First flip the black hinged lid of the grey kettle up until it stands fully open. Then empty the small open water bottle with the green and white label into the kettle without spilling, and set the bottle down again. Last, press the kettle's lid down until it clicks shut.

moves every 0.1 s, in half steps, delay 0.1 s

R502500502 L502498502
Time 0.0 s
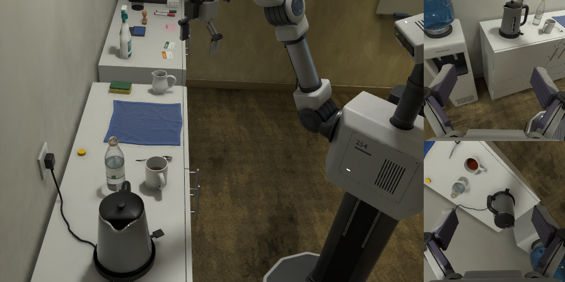C537 R504622511500600500576500435096e563603548 L629665364407528525526501597096e735622400

R498502498498504498500
R492506492496510496500
R482516480490520492500
R471528465484530486500
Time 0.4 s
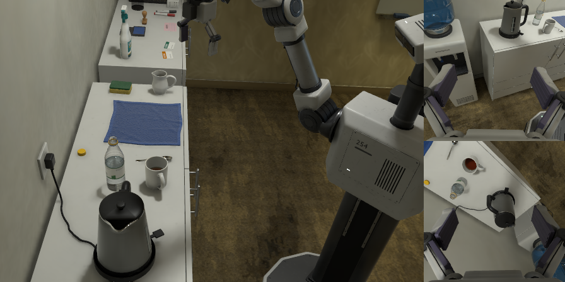C537 R502622509502600498573497431096e562604547 L629665364407528525526501597096e735622400

R463542455478540480500
R455552449475548475500
R453558447473552471500
R455562449473550469500
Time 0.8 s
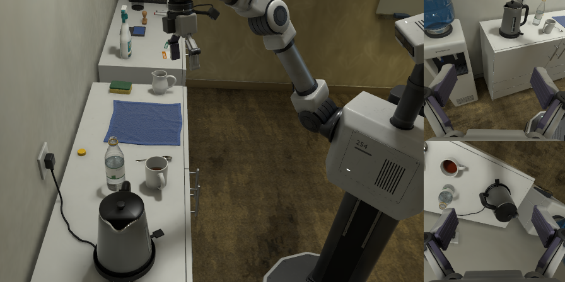C537 R494632499514597481547476415096e552609543 L629665364407528525526501597096e735622400

R457564451473550465500
R459564451473548463500
R459564451473548461500
R459566453475546459500
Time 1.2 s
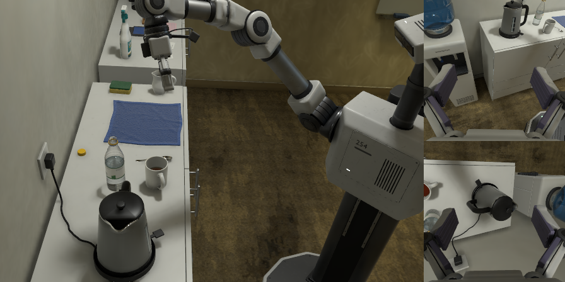C537 R485645488527586457507453412096e541619542 L629665364407528525526501597096e735622400

R461566455475546459500
R463566455477546458500
R465564457477544456500
R465564457479544456500
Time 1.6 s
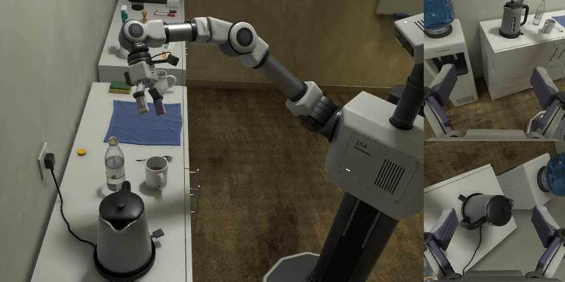C537 R476659478533568434464445425096e532628544 L629665364407528525526501597096e735622400

R467566457481544454500
R469564459483544454500
R469564459485544454500
R471562459489544454500
